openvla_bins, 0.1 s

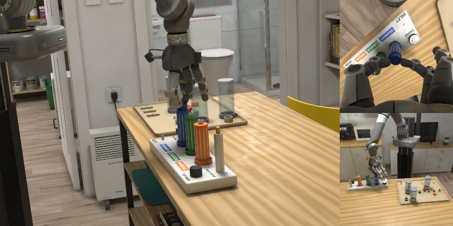R 36 -25 1617, 8 96 27, 41 -27 87, 22, tips 0 -26 158, 30 100 173, 0 20 160, -30 100 173. Base. Camera 534, -7 -97 -25

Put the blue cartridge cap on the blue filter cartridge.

128 127 128 128 128 128 11 128 127 128 128 128 128 128 130 129 128 128 128 128 128 128
